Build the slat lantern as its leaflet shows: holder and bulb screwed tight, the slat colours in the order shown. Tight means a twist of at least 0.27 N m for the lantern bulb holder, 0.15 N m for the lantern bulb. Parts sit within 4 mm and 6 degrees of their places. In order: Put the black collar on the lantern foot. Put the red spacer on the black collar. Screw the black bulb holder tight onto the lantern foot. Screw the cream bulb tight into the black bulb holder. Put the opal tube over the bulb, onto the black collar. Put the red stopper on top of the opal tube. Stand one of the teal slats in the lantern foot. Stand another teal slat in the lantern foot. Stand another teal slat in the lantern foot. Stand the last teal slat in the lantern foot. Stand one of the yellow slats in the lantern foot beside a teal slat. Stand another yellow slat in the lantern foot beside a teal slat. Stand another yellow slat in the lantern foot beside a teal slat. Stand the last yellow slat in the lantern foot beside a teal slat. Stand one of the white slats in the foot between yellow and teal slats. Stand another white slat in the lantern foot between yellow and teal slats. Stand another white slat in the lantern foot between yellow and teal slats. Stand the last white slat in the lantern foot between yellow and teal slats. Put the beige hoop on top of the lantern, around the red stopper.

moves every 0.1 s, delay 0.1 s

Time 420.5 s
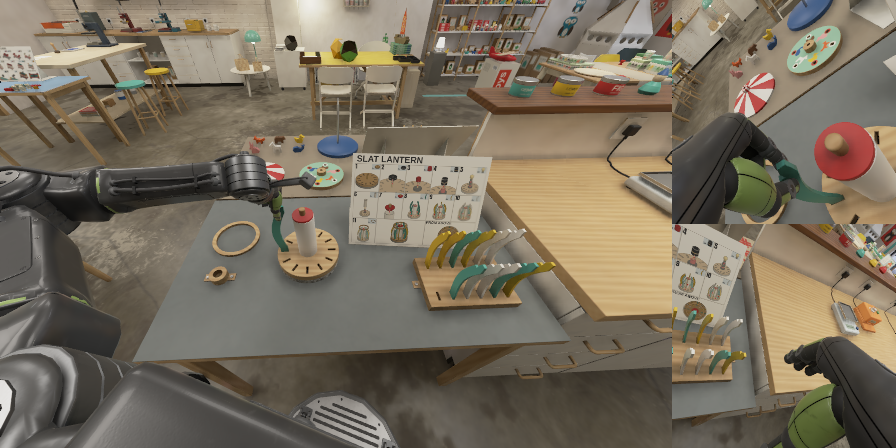C546 R606555283500600500553500585096t515488623i521606624m504606625r487607622l472604602e629535200 L463604358497600503513504401000t515461624i517446625m507455562r490457556l478458550e393552307 E517546

L499504499
L499503499
L500503499
L500504499
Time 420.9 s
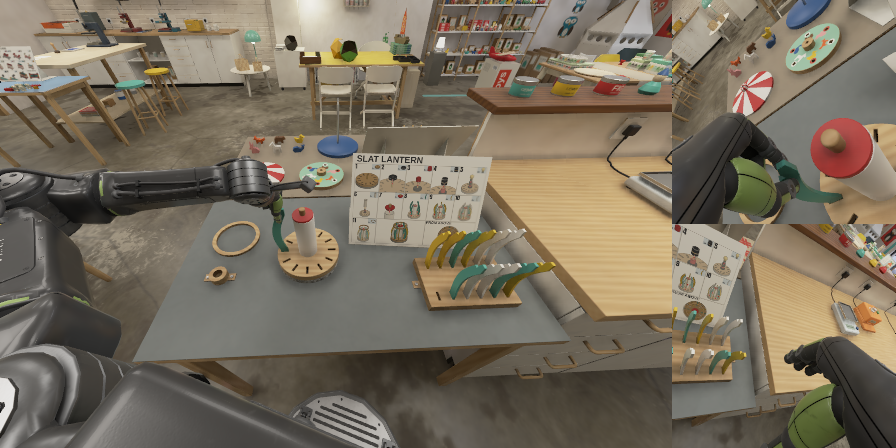C546 R606555283500600500553500585096t515488623i521606624m504606625r487607622l472604602e629535200 L462606358497600503513504401000t515461624i517446625m507455562r490457556l478458550e393553307 E517546

L499504499
L499504499
L499504499
L499499499
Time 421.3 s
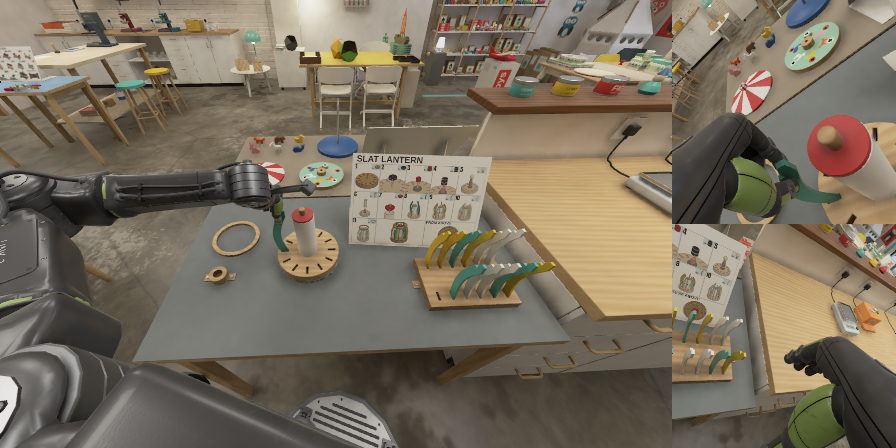C546 R606555283500600500553500585096t515488623i521606624m504606625r487607622l472604602e629535200 L462608358497600504513504401000t515461624i517446625m507455562r490457556l478458550e393553307 E517546

hold
L500499500
hold
hold
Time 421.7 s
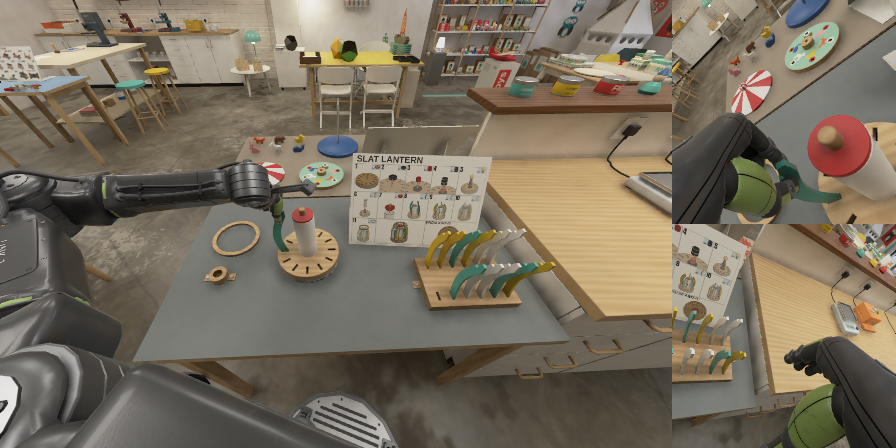C546 R606555283500600500553500585096t515488623i521606624m504606625r487607622l472604602e629535200 L462608358497600503513504401000t515461624i517446625m507455562r490457556l478458550e393553307 E517546

hold
Lt501492497i501508497
Lt500497499i500503499
Lt500501500i500499500
Lt500503500i500497500
Lt501505500i500495500
hold
Lt500502500i499496500m500500502r500501502l500501501
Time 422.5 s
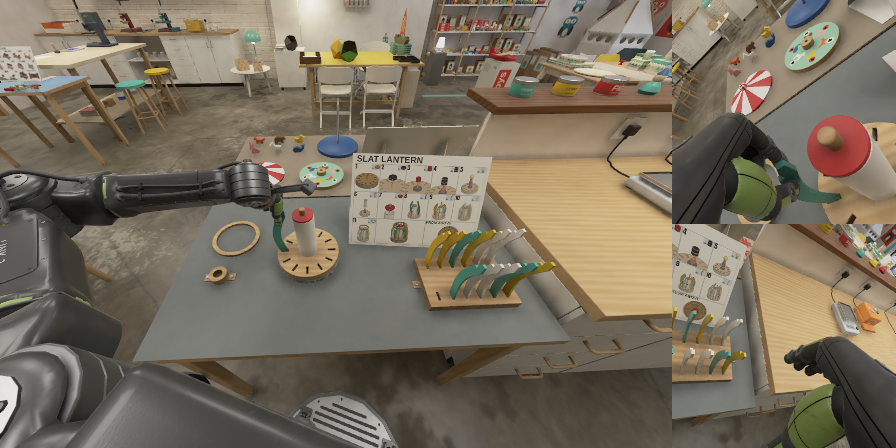C546 R606555283500600500553500585096t515488623i521606624m504606625r487607622l472604602e629535200 L463608358497600503513504401001t515465624i516443625m507455562r490457556l478458550e393553307 E517546

Lm500503504r500500504l501502505
L499496499t499501500m500501507r500501504l500501504
L499491499m500500504r500503504l501502504
L500483499t500501501m500500503r500503504l500501504
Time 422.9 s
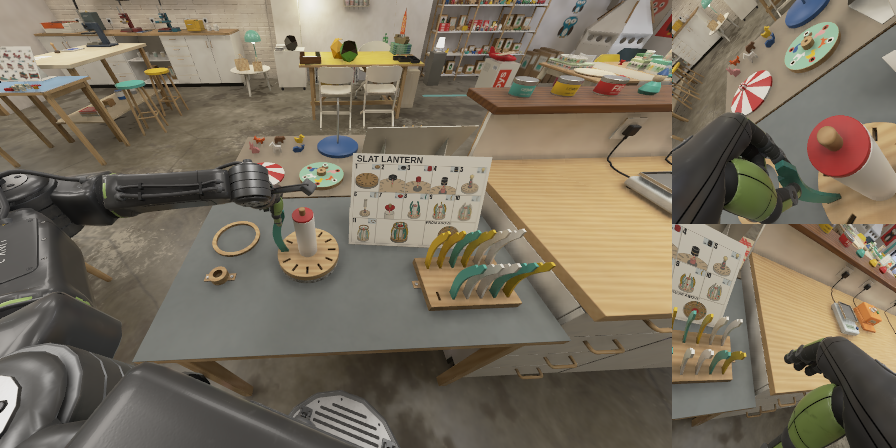C546 R606555283500600500553500585096t515488623i521606624m504606625r487607622l472604602e629535200 L462607358497600503513504401004t515467624i516439625m507457566r490457560l478460554e393553307 E517546

L500475499m500499504r500501505l501501504
L505469497500503500500l500500503
L513468495500507500500m499499504r500500502
L525471492500513500500t500501500i500499500r500500501l500500501
